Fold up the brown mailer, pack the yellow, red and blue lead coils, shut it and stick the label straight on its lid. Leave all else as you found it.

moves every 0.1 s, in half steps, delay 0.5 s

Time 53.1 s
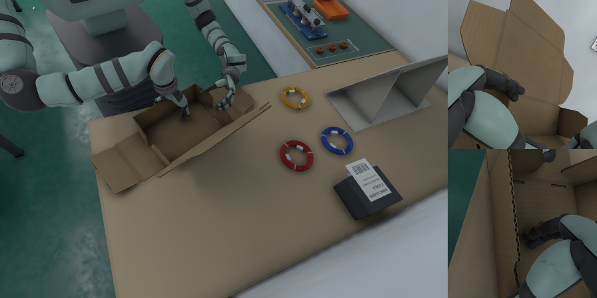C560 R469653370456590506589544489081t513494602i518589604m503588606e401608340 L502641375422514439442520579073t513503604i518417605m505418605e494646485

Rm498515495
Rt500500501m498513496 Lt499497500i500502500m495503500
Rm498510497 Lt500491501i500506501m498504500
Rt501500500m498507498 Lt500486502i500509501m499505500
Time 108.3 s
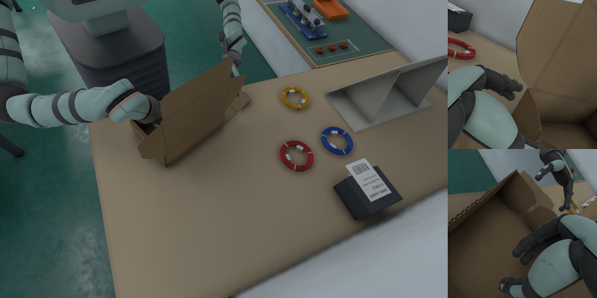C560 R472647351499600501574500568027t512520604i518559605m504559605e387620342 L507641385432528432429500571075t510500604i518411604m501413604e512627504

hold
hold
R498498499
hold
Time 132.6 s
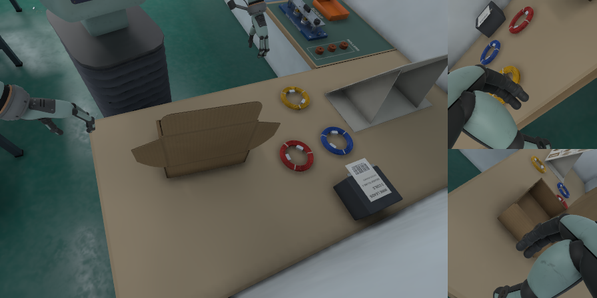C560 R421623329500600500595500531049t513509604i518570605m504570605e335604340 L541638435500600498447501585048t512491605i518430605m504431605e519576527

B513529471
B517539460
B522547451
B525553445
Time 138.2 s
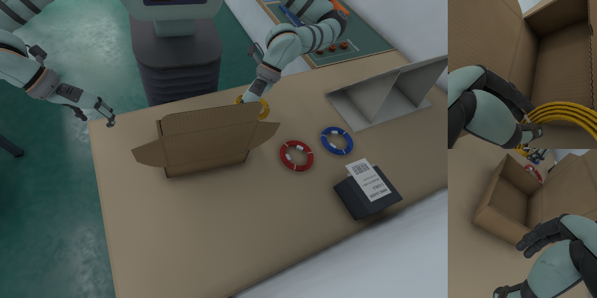C560 R432623336500600500600500491049t513509604i518570605m504570605e357604380 L524633355501600500557499582010t512475605i518452606m503451605e592603425

L422516452499514502500
L433528457498504501500
L461520477498500501500
L491506496
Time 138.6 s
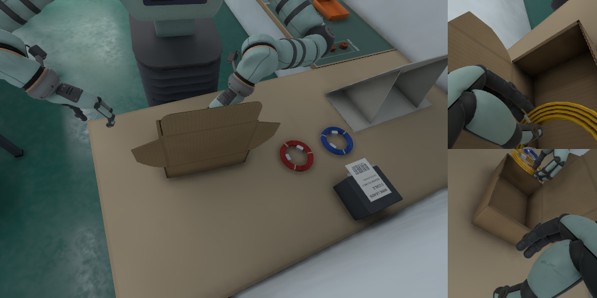C560 R432623336500600500600500491049t513509604i518570605m504570605e357604380 L501630341501600500577499563010t512475605i518452606m503451605e573604401

hold
hold
hold
hold
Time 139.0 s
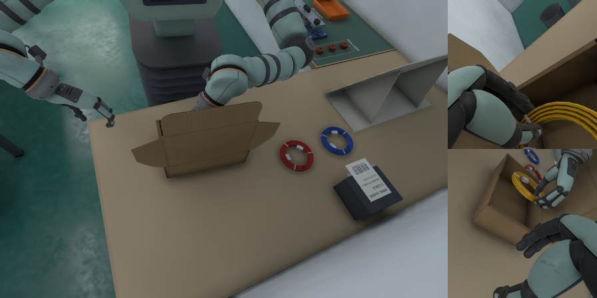C560 R432623336500600500600500491049t513509604i518570605m504570605e357604380 L486635333501600501582499557010t512475605i518452606m503451605e559606392

L504496501
L506496502
hold
hold
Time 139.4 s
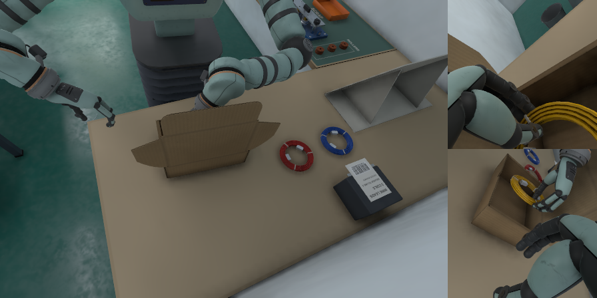C560 R432623336500600500600500491049t513509604i518570605m504570605e357604380 L486635333500600500582500558010t512475605i518452606m503451605e560606392

hold
L501534502
L501572502e486548521
L503582503
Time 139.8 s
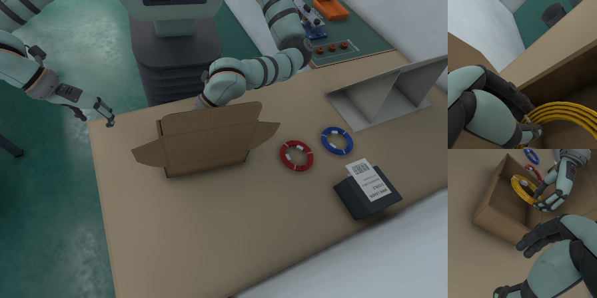C560 R432623336500600500600500491049t513509604i518570605m504570605e357604380 L487635332500600500582500558010t512475605i518452606m503451605e560606392

L503576503
L501560502
L501540504
L501518504
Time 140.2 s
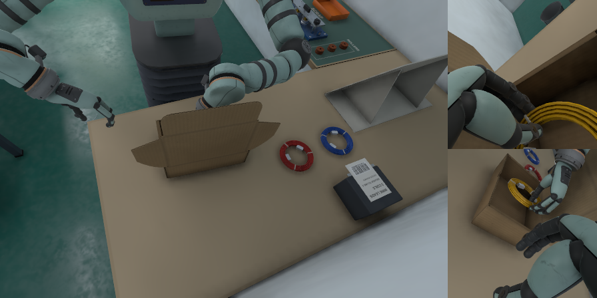C560 R432623336500600500600500491049t513509604i518570605m504570605e357604380 L487644332500600500582500558010t512475605i518452606m503451605e559611395

hold
hold
Lt501492498i500507498m500503499
Lt499500500i500501500m500501500
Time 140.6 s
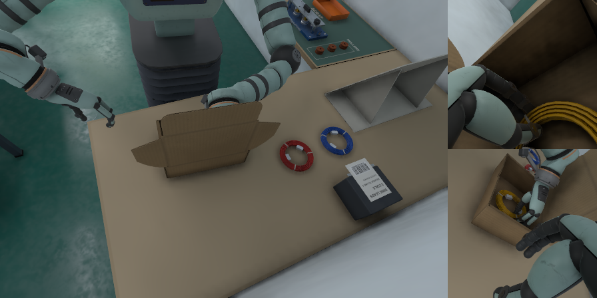C560 R432623336500600500600500491049t513509604i518570605m504570605e357604380 L487658332500600500582500558010t512474604i518451606m503451605e556618398

Lt500501500i500499500m500499500
Lt500502500i500498500m500498500
Lt500502500m500497500
Lt500502500i500497500m500497500
Lt501508500i500488499m500491500
Lt501513500i500481499m500486500
Lt501515500i499479499m500485500
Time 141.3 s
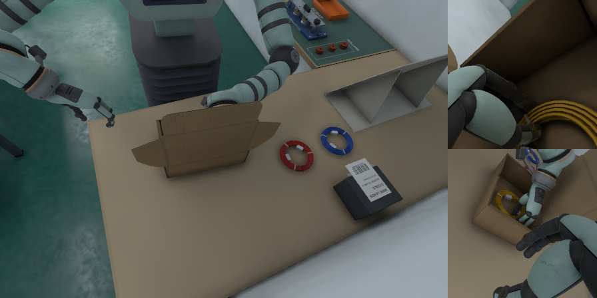C560 R432623336500600500600500491049t513509604i518570605m504570605e357604380 L487658333500600500581500558014t512476604i518449606m503449606e556619399

Lt500509500i499489500m501488500
Lt500504500i500497500m501491499
Lm501494499
Lm500499500
Li500501500
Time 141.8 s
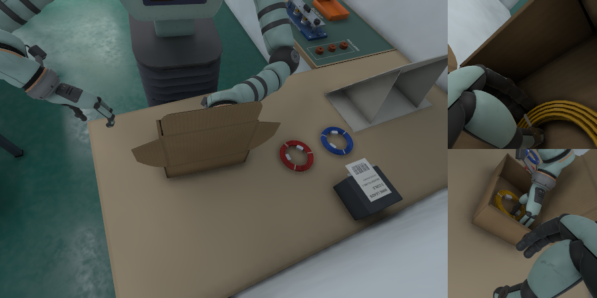C560 R432623336500600500600500491049t513509604i518570605m504570605e357604380 L487658333500600500581500558034t512485605i518436605m503439606e556619399

hold
L501494502m500501500
L501470504m500501500
L500428508
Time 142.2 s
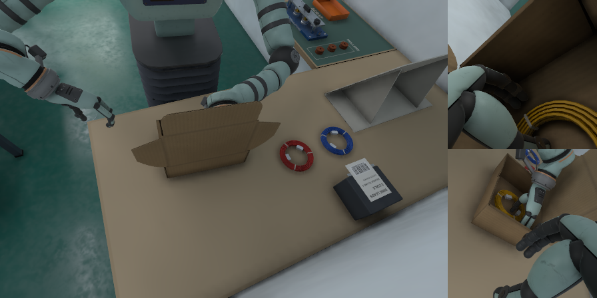C560 R432623336500600500600500491049t513509604i518570605m504570605e357604380 L487658333500600500581500558050t512491605i518429605m504428605e556619399

L503402511
L512394516500498500500
L533408525500492500500
L561432535502486501500
L584456541502482501500
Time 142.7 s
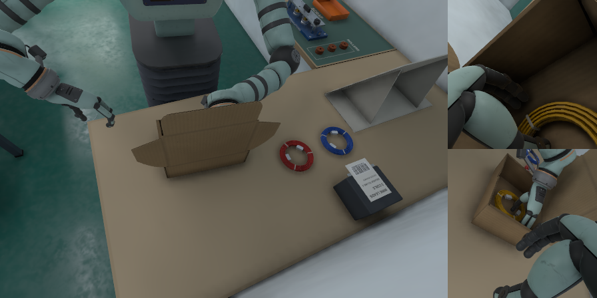C560 R432623336500600500600500491049t513509604i518570605m504570605e357604380 L487654333500600500581500558048t512491605i518430605m504430605e558615397

L598478545500478500500e575492559
L602490546500478500500e572498571
L602494546502478501500e569490576
L603494542502476501500e564484579
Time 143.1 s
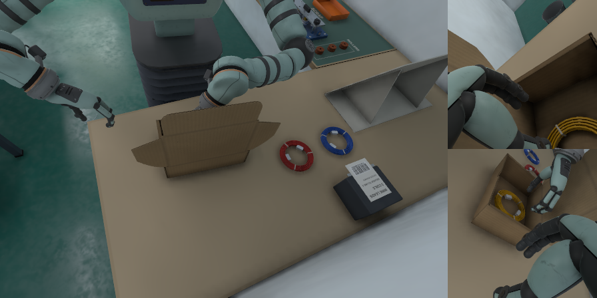C560 R432623336500600500600500491049t513509604i518570605m504570605e357604380 L492633337500600499579500562048t512491605i518430605m504430605e568605397

L604496536502476499500
L605500518502476499500
L603504492500476500500
L599508468500476500500
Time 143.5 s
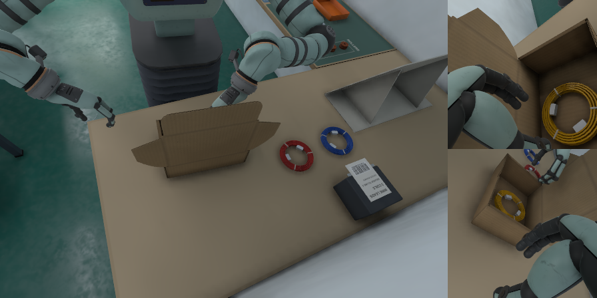C560 R432623336500600500600500491049t513509604i518570605m504570605e357604380 L513629346500600499568501573048t512491605i518430605m504430605e584603412

L591512447501476498500
L583514435501476498500
L580514432501476498500
L576518433498478499500
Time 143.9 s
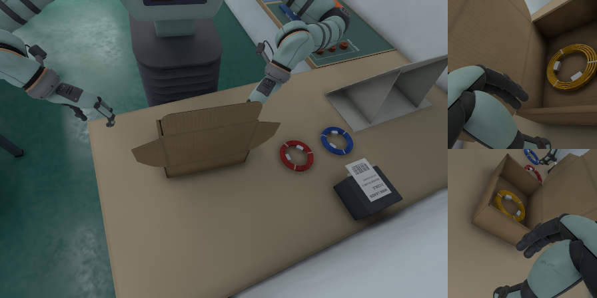C560 R432623336500600500600500491049t513509604i518570605m504570605e357604380 L536628351500600500554500584048t512491605i518430605m504430605e595599428

L570528438498480499500
L554550452499484498500
L527576476
L508568494
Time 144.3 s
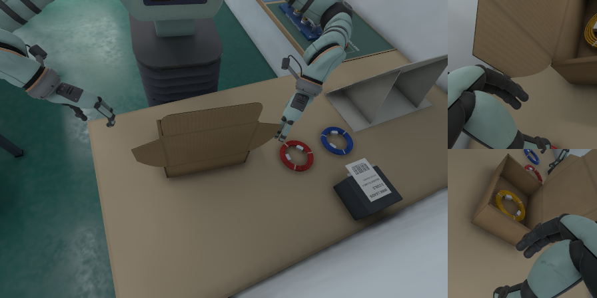C560 R432623336500600500600500491049t513509604i518570605m504570605e357604380 L556632339500600501537499593048t512491605i518430605m504430605e594599426

L499532502
hold
hold
L499498502500498500500
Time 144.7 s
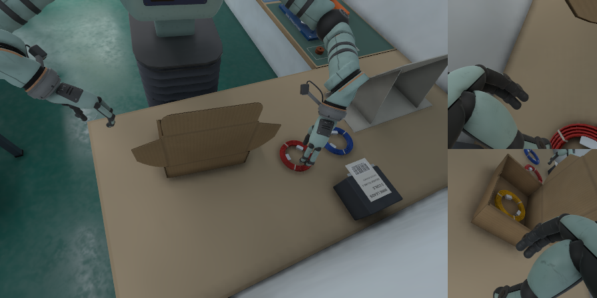C560 R432623336500600500600500491049t513509604i518570605m504570605e357604380 L569641327499600501525500597048t512491605i518430605m504430605e590604421

hold
hold
L499514502t500495500i500505500m500505500
L499532502
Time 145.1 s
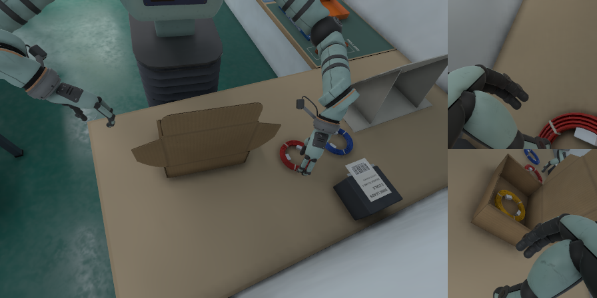C560 R432623336500600500600500491049t513509604i518570605m504570605e357604380 L570648327500600500525500597048t512491605i518430605m504430605e589606421

L500538500i500505500m500505500
L500536500t500496500i500505500m500505500
L499528502t500496500i500505500m500505500
L501520502t500496500i500505500m500505500
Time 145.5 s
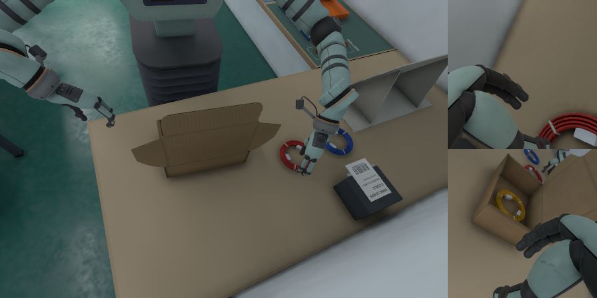C560 R432623336500600500600500491049t513509604i518570605m504570605e357604380 L570648327500600500524500597048t512491605i518430605m504430605e589606421

L499508502t500496500i500505500m500505500
Lt500496500i500505500m500505500
Lt500495500i500505500m500505500
Lt500495500i500505500m500505500
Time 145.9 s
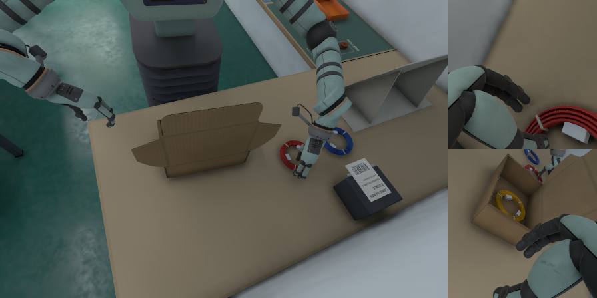C560 R432623336500600500600500491049t513509604i518570605m504570605e357604380 L570657327500600500524500597036t512486605i518437605m504437605e586611421

Lt500495500i500505500m500505500
Lt500494500i500505500m500505500
Lt500494500i500505500m500505500
Lt500493500i500505500m500505500
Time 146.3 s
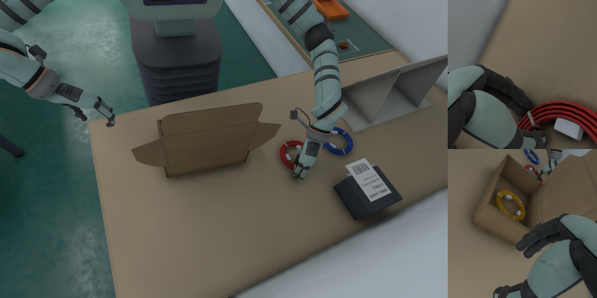C560 R432623336500600500600500491049t513509604i518570605m504570605e357604380 L570659327500600500524500597027t512482605i518443605m504443605e586611421

Lt500493500i500505500m500505500
L499492502t500497499i500501500m500506500
L499454502t501494498i500502499m500501499e506490500
L498412506498502499500t501488497i499506498m500502498e516470500
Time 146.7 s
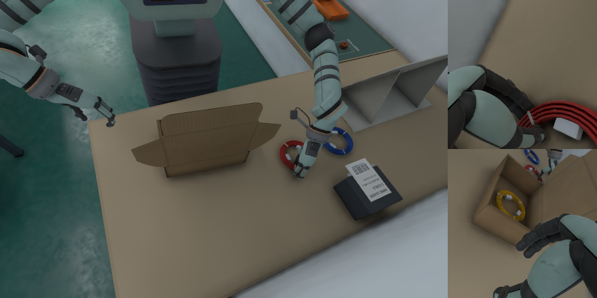C560 R432623336500600500600500491049t513509604i518570605m504570605e357604380 L570659327500600500524500597017t512479605i518448605m504448605e586611421

L488402528498506499500t502481494i499510496m500504497
L480412553500512500500t501479493i499512495m500506497
L470436575502516501500
L464454590502520501500t501481494
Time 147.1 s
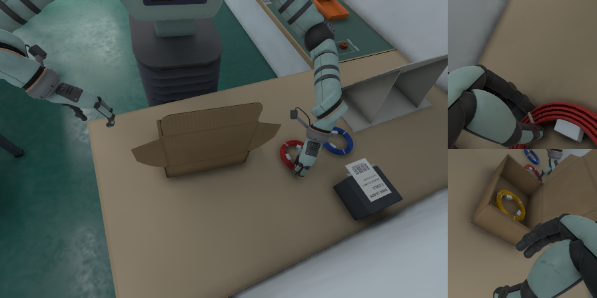C560 R432623336500600500600500491049t513509604i518570605m504570605e357604380 L570658327500600501524499597013t512477606i518450606m504453606e587610421

L460464595501522502500
L457468592501522502500
L440470577502524501500
L421472558502526501500
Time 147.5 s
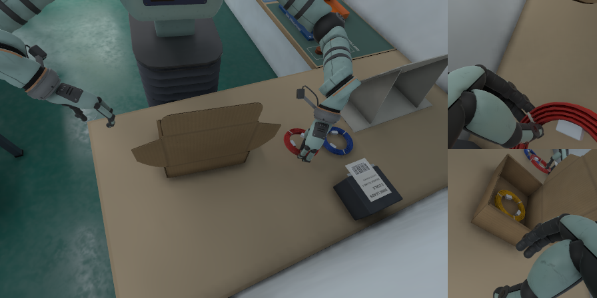C560 R432623336500600500600500491049t513509604i518570605m504570605e357604380 L567639334501600499530500595010t513474605i517451605m503452605e594602429

L409484521502526501500
L402492488501526502500
L399496469501524502500e460536411
L399498461502522501500
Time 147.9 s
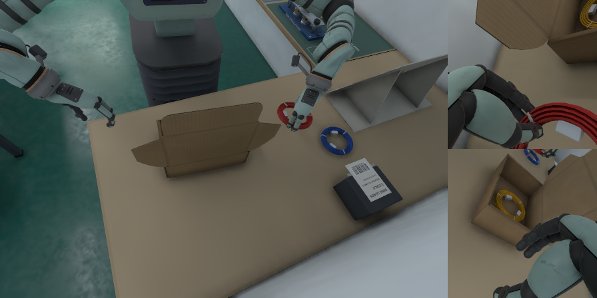C560 R432623336500600500600500491049t513509604i518570605m504570605e357604380 L557631354501600499545501589010t512475605i517451605m503452605e599595441

L401498461500520500500
L403498462500520500500
L403498462499520502500
L403498462499520502500
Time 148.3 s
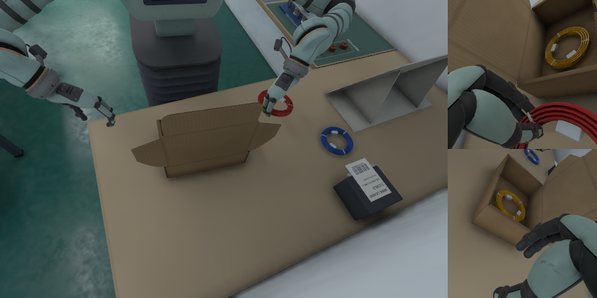C560 R432623336500600500600500491049t513509604i518570605m504570605e357604380 L537628356500600499561500579010t512475605i517451605m503452605e595599428

L405504460498518501500e423516432
L410512457498514501500e420518442
L418524458498508499500e422518452
L430532461498504499500
